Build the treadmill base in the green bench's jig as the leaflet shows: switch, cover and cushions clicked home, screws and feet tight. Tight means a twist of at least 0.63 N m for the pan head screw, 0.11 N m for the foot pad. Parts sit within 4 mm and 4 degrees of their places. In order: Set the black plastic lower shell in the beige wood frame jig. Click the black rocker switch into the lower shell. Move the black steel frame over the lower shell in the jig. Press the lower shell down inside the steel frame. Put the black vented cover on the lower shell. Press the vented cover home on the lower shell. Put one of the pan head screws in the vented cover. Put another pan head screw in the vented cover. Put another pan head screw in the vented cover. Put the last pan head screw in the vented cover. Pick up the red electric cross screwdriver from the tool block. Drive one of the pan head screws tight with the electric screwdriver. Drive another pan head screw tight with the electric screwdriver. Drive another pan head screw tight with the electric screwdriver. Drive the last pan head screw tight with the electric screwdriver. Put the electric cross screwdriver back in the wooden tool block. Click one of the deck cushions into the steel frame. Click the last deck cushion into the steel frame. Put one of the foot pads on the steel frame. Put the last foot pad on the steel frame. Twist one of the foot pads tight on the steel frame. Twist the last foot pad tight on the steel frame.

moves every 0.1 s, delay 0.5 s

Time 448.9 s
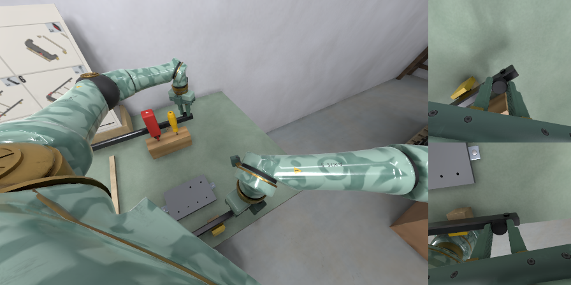C550 R520620283500600500583500555026e586541266 L462620395500600500594500466026e423553335 E532550

R500500500500559500500 L499498499499557501500
R500500500500558500500 L499498499500557501500
R501500500500558500500 L499498499500558500500
R501500499500558500500 L499498499500558500500
R501500499500558500500 L499498499500558500500
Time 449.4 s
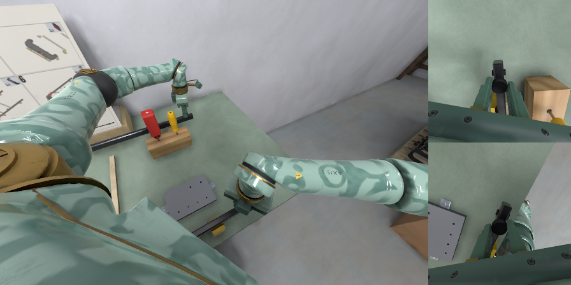C550 R520620283500600500585500447026e588551263 L462620394500600500507500400026e423551335 E532550

R501500499500545500500 L499498500500545500500
R501500499500523500500 L499498500500523500500
hold
hold
R501500498500500500514 L500498500500500501514
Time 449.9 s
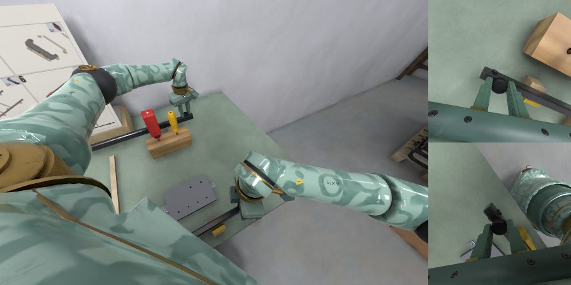C550 R520620283500600500497500400026e589562260 L462620394500600499418500443026e423549335 E532550

hold
R500500499500499500500
hold
R499499500500496500500 L500499500500495500500
R500499499500477500500 L500499499500476500500
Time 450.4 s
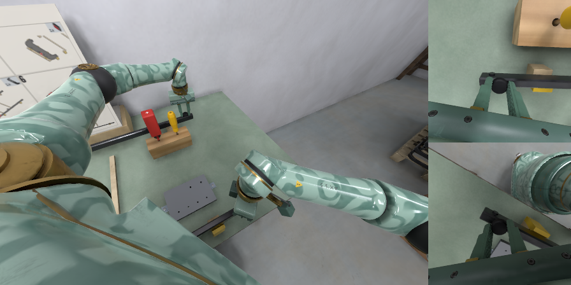C550 R520620283500600500466500406026e589567259 L462620394500600499404500471026e424548336 E532550

R500499499500455500500 L500499499500456500500
R500499499500444500500 L499499499501445500500
R500498500500442500500 L499500500501442500500
R500498500501442500500 L500499500500442500500
R500499500500442501500 L500499499500442500500
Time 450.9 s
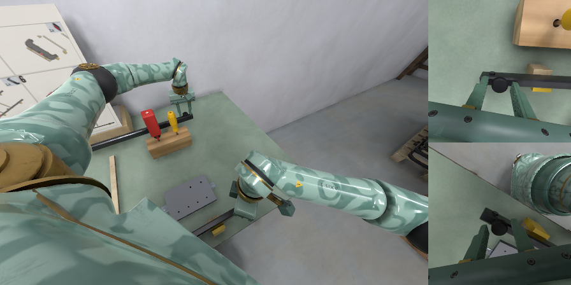C550 R520620283500600500471500404040e589567259 L462620394500600499406499465040e424548336 E532550

R500499499500443500500 L500499499500442500500
R500499500500443500500 L500499499501442500500
R500498500500442500500 L500499500501442500500
R500499500500442501500 L500499499500443500500
R500499499500442501500 L500499499500443500500
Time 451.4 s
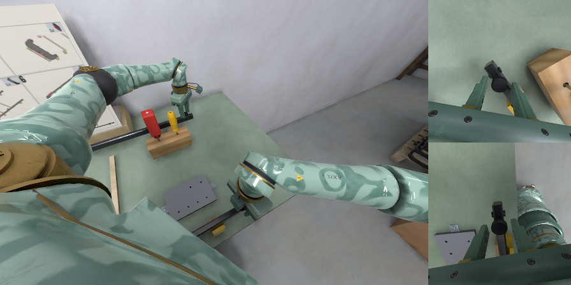C550 R520619283500600500565500424040e589556262 L462620394500600499477499403040e424550336 E532550

R500499499500443500500 L500499500500442500500
R500499499501443500500 L500499500500442500500e500509498
R499499500501443500500 L500500499500442500500
R500499500500442500500 L500500499500442500500
R500499500500442500500 L500500500500443500500
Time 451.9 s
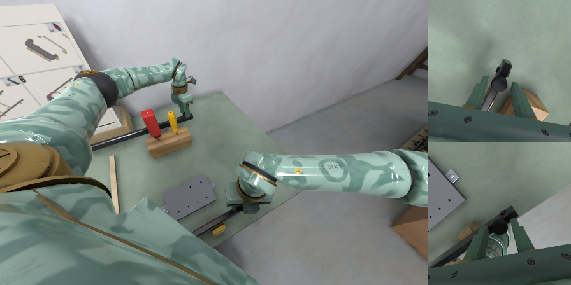C550 R520619283500600500599500517040e588545265 L462619394500600499572499431040e423551335 E532550

R500500500500442500500 L500499499500443501500
R500500499500442500500 L500500499500442501500
R500500500500443500500 L500500499500442500500
R500500500500443500500 L500500500500442500500
R499500500500442500500 L500500500500442500500
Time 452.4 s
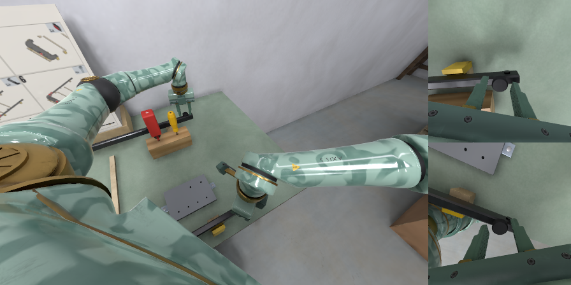C550 R520619283500600500536500593040e584536267 L462619394500600499596500527040e423555335 E532550

R500500499500442500500 L500500499500442500500
R500499499500442500500 L499500499500443501500
R500499499500443500500 L500500499500443501500
R500500500500443500500 L500500499500442500500
R500500500500446500500 L500500500500446500500
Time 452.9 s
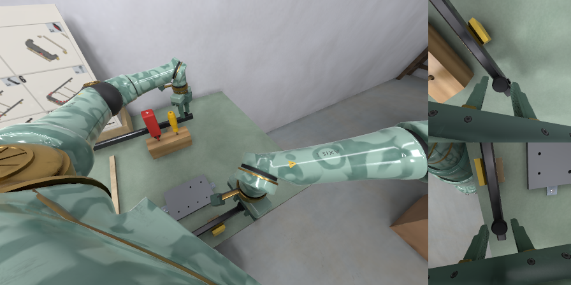C550 R520619283500600501438500578040e581528267 L462620394500600499525501597040e423558334 E532550

R500500500500465500500 L500500500500465500500
R500500500500486500500
R500500499 L500499499
hold
R500499499500501500460 L500499499500500500460
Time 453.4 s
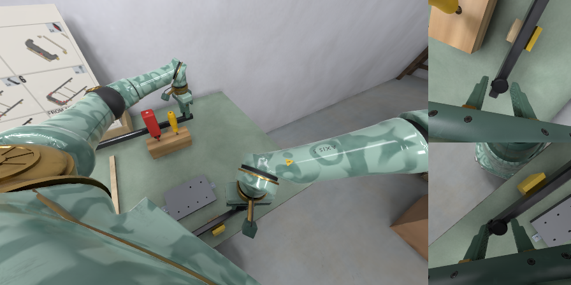C550 R520620283500600500401500486040e577523268 L462620394500600499430500571040e424561333 E532550

R500499500
hold
hold
R499499500500504500500 L500500500500504500500
R499499500500523500500 L500499500500523500500
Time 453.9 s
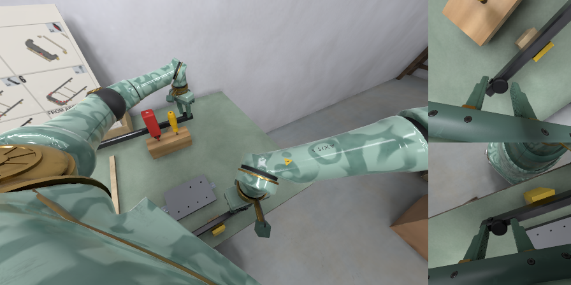C550 R520620283500600500406500465040e576521268 L462620394500600499416500555040e424562333 E532550

R499499500500544500500 L500499500500544500500
R500499500500555500500e510512499 L501499500500556500500
R500499500500558500500 L501499499500558499500
R500499500500558500500 L501499499500558499500
R499499500500558500500 L501499499500558500500
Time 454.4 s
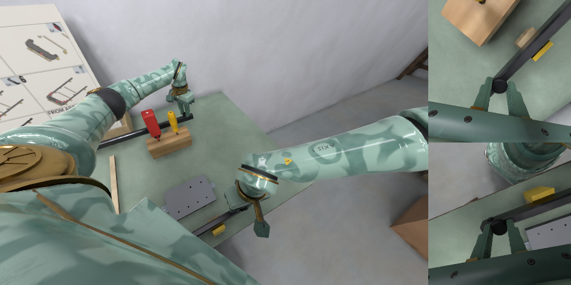C550 R520620283500600500404500471026e576521268 L462620394500600499419500559026e424562333 E532550

R499499500500558500500 L501499499500558500500
R499499500500558500500 L501499499500558500500
R499499500500558500500 L501499498499558500500
R499499500500558501500 L501499498499558500500
R499499500500557501500 L501499498499558500500
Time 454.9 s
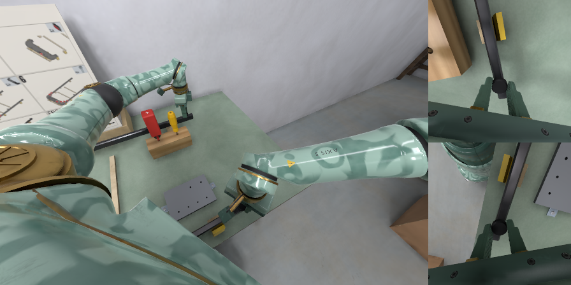C550 R520620283500600500423500564026e580527268 L462620395500600500505500600026e423559334 E532550

R499499500500557500500 L501499498499557500500
R499499500500558500500 L500499498499557500500
R499499500500558500500 L500499498499558500500
R500499500500558501500 L500499498500558500500
R500499500500558501500 L500499498500558500500
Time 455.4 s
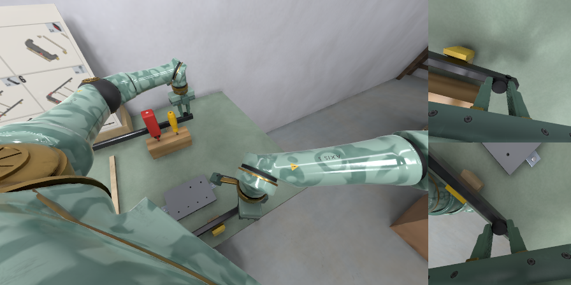C550 R520620283500600500516500599026e583533267 L462620395500600500589500546026e423556334 E532550

R500499500500558500500 L499499498500558500500
R500500500500558500500 L499499498500558501500
R500499500500558500500 L499498498500558501500
R500499499500558500500 L499498498500557501500
R500500499500557500500 L499499499500557501500
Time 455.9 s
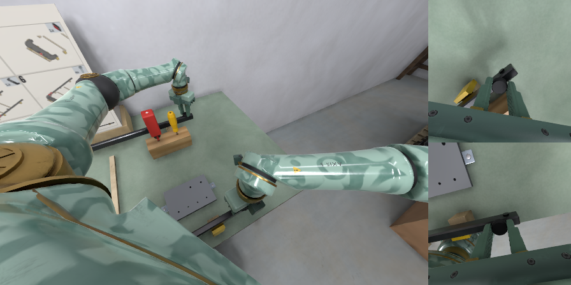C550 R520620283500600500589500546026e586542266 L462620395500600500590500456026e423553335 E532550

R500500499500558500500 L499499499500558501500
R500500499500558500500 L498498499500558500500
R500499499500558500500 L498498499500558500500
R500500499500558500500 L499498500500558501500
R500500499500554500500 L499498500500554500500
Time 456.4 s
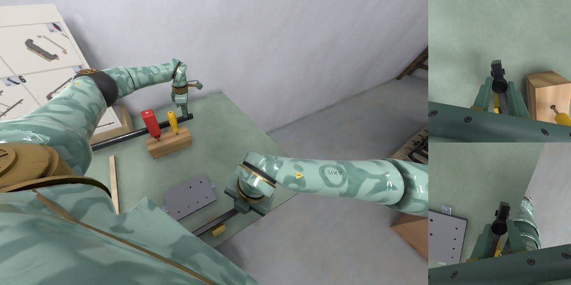C550 R520620283500600500578500438026e589552263 L462620394500600500498500400026e423551335 E532550

R500500499500534500500 L499498500500535500500
R500500499500513500500
hold
R500499499500500500500
R500499499500500500514 L500498500501500500514
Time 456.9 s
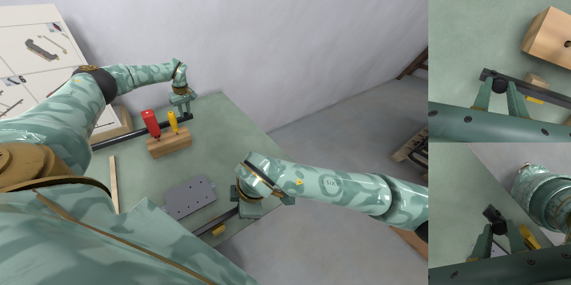C550 R520620283500600501496501400026e589563260 L462620394500600499418500443026e423549336 E532550

hold
L500498500500499500500
R500500499
R500500499500496500500 L500500499500496500500
R500499499500477500500e501495502 L500499499500477500500
R500499500500456500500 L499499499500456500500
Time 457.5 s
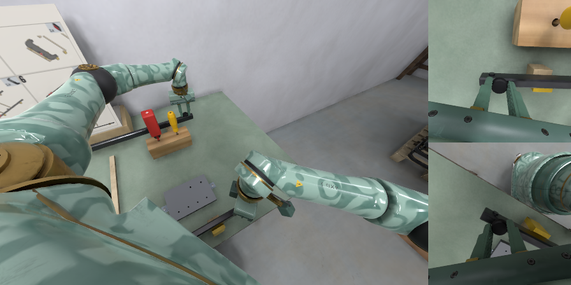C550 R520620283500600500466500406034e589566259 L462620394500600499404500471031e423548336 E532550

R499499500500444500500 L499499500500444500500
R499499500500443500500 L500499500500442500500
R500498500500442500500 L500499500500442500500
R500498500500442501500 L500499499500443500500
R500499499500442501500 L500499499500442500500
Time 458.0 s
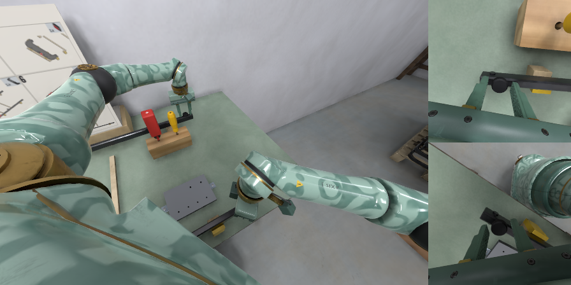C550 R520620283500600500479500402040e589565260 L462620394500600499409500459040e423548336 E532550

R500499499500443500500 L500499500500442500500
R500499500501443500500 L500499500500442500500
R500499500501442500500 L500499499500442501500
R500499499500442500500 L500499499500442501500
R500499499500443500500 L500499499500443500500
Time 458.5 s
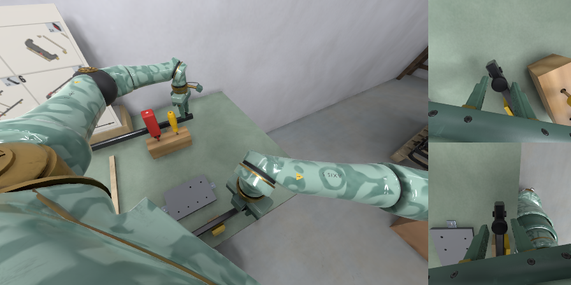C550 R520619283500600500572500431040e589554263 L462620394500600499487499401040e423550335 E532550

R500499500500443500500 L500500499500443500500
R500499500500442500500 L500499500501442500500
R500499500500442500500 L500499500501442500500
R500499499500442500500 L500500499500442500500
R500499499500442500500 L500500499500442500500
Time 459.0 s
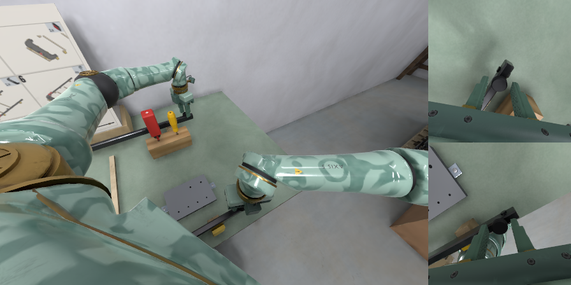C550 R520619283500600500599500517040e587543265 L462619394500600499573500431040e423552335 E532550

R500500500500443500500 L500500499500443500500
R499500500500443500500 L500499499500443500500
R500500500500442500500 L500500499499442500500
R500499500500442500500 L500500500500442500500
R500500500500442500500 L500500500500442501500
